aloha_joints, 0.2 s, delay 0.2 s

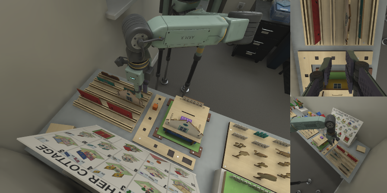R joints -51 111 79 98 68 98 41, 718 -7 166, 0 1 -100, -100 1 0, 24. Torso joints 607. Base. Camera 1004 153 621, -50 -24 -83, -43 90 -1
[-0.898, 1.929, 1.382, 1.703, 1.194, 1.703, 0.715, 0.20, 0.607, 0.000, 0.000, 0.000]

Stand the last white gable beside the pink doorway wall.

[-0.794, 1.924, 1.415, 1.795, 1.192, 1.635, 0.532, 0.20, 0.607, 0.000, 0.000, 0.000]
